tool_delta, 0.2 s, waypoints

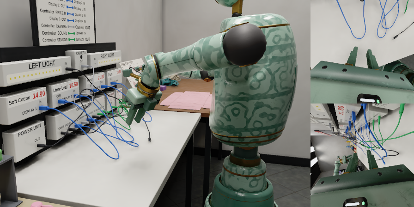R -87 229 1527, -46 35 -82, -8 90 43, 28. L -70 267 955, -36 86 36, 71 0 71, 28. Base. Camera 425, 0 22 98, 100 0 0

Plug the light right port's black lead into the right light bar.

R475489516494489485500 L500500500 B500500500
